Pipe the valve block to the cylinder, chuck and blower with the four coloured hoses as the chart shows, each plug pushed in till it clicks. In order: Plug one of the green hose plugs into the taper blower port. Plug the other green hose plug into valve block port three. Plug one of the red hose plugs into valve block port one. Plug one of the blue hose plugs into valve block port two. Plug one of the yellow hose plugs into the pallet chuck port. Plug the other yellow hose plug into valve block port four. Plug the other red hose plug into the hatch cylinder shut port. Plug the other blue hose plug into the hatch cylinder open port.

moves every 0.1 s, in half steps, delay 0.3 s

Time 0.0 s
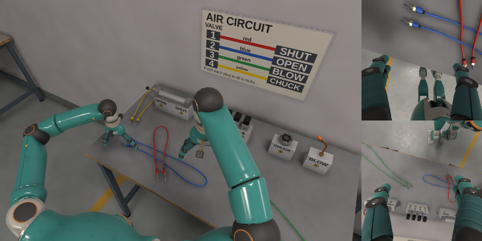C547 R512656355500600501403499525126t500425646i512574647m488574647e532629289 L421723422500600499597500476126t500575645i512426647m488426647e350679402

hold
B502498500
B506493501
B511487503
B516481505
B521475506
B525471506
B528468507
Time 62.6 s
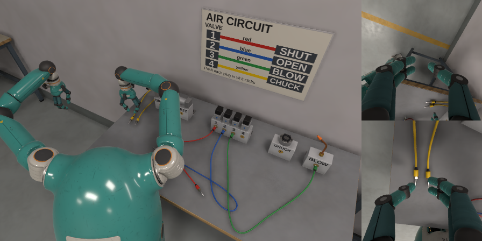C547 R421735494502600492597496477025t500478645i512520646m488521646e478672453 L335720493500600500524500597025t500521646i512480647m488480647e302676427

hold
R499518502500504500500
R498536503500508500500
R499546502500508500500
R500544500
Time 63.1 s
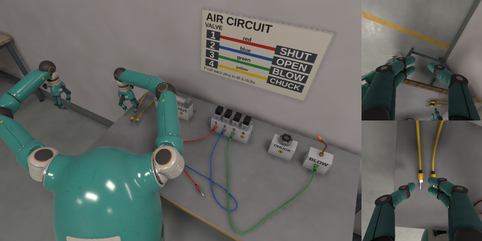C547 R420737495501600493597497474025t500478645i512520646m488521646e477673453 L335720493500600500524500597025t500521646i512480647m488480647e302676427

R500540500500502500500
R500534500
R500524500
R500516500
R500508500
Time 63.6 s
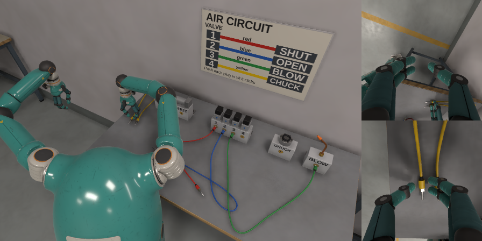C547 R420748495501600493595497470025t500478645i512520646m488521646e477678454 L335720493500600500524500597025t500521646i512480647m488480647e302676427

hold
hold
Rt500504500i500495500m500496500
hold
Rm500495500
Rt500504500i500495500m500495500
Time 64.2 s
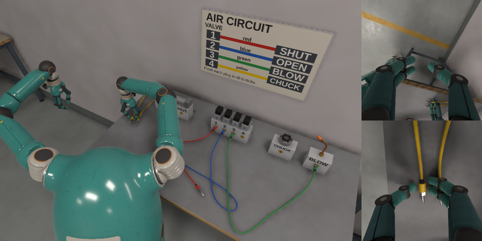C547 R419750496501600493595497470024t500479645i512520646m488520646e477680454 L335720493500600500524500597025t500521646i512480647m488480647e302676427

Rt500504500i500495500m500495500
Rm500495500
Rt500504500i500495500m500495500
Rt500499500i500495500m500501500
Ri500499500m500499500
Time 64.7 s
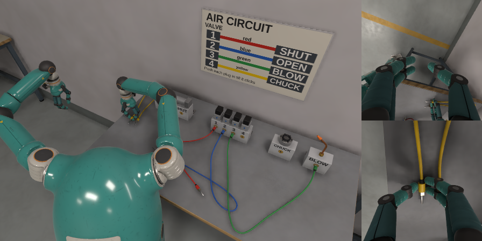C547 R419750496501600493595497470012t500484645i512513646m488514647e477680454 L335720493500600500524500597025t500521646i512480647m488480647e302676427

Rt500507497i500495498m500493497
Rt500516494i500490496m500487495
Rt500521490i500486493m500484493
R500500500t500519491
R500494500i500486493m500484493
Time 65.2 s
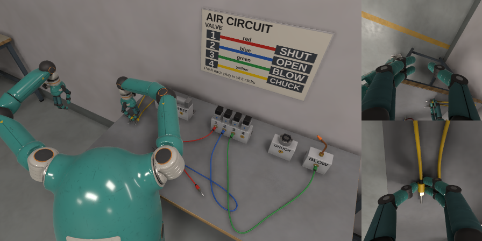C547 R420750496501600493595497470008t500485645i512510646m488512646e477680454 L335720493500600500524500597025t500521646i512480647m488480647e302676427

R500482500496500500500
R500470500489500503500
R499464502485500505500
R501462503482500506500
R502470501485500505500
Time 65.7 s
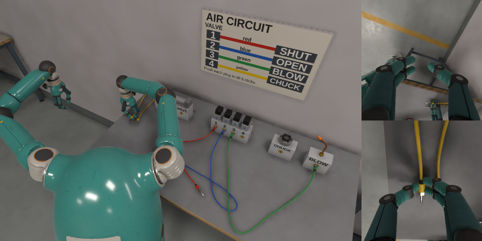C547 R420747495501600491595496470007t500487644i512510646m488512646e476680454 L335720493500600500524500597025t500521646i512480647m488480647e302676427

R500486500492500502500
R500496500
hold
hold
hold
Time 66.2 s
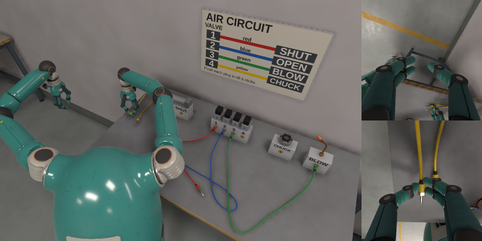C547 R420740495497598479596496471007t500487644i512510646m488512646e472680453 L335720493500600500524500597025t500521646i512480647m488480647e302676427

R516492489500488500500
R536482475500474500500e550474498
R555470463499464502500e570464496
R565466455499456502500
R571466450499452502500
R575466447499450502500
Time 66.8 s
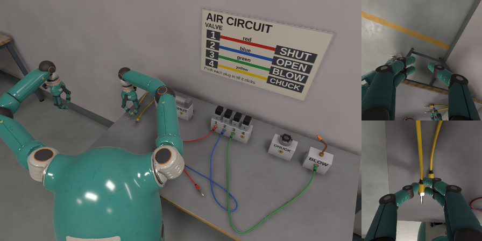C547 R425738492500598480599497483007t500487644i512510646m488512646e482675453 L335720493500600500524500597025t500521646i512480647m488480647e302676427

R576468445500452500500
R577470444500452500500
R579472443497452501500
R581476444497454501500e578478461
R579478443499456502500
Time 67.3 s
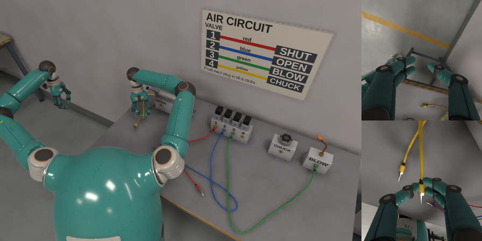C547 R445729478507598482596498528007t500487644i512510646m488512646e506668448 L335720493500600500524500597025t500521646i512480647m488480647e302676427

R580478441500456500500
R582482442498456499500
R585484442497456501500
R583484441499458502500
R583486441499460502500
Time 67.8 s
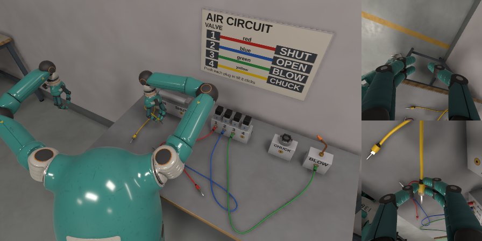C547 R467723462514598487576498565007t500487644i512510646m488512646e527664435 L335720493500600500524500597025t500521646i512480647m488480647e302676427

R583488441497460501500
R578490445497462501500
R566492454499470502500
R551494463500476500500
R526496481498486499500
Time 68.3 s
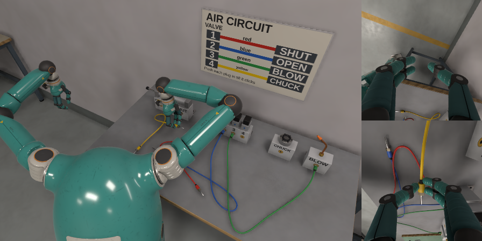C547 R487719448516598492548499588007t500487644i512510646m488512646e544664417 L335720493500600500524500597025t500521646i512480647m488480647e302676427

R508498495
hold
hold
hold
B500500499
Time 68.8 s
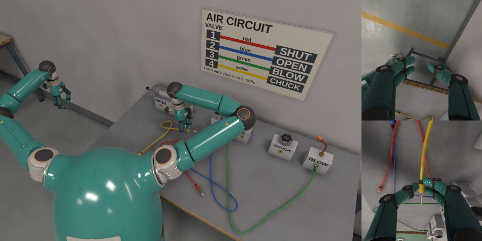C547 R499718440517598495531500595007t500487644i512510646m488512646e552664403 L335720493500600500524500597025t500521646i512480647m488480647e302676427

B499499492
B499497480
B498494465
B497492451
B496491441
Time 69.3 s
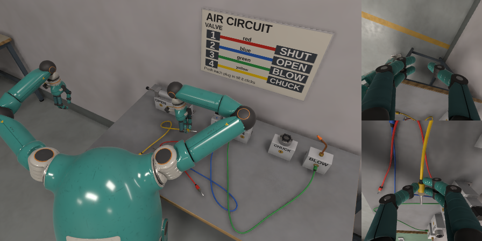C547 R499718439517598494532500595007t500487644i512510646m488512646e552664402 L336720493500600500525500597025t500521646i512480647m488480647e303676428

B495490433
B494489428
B494489428
B495489429
B496490434
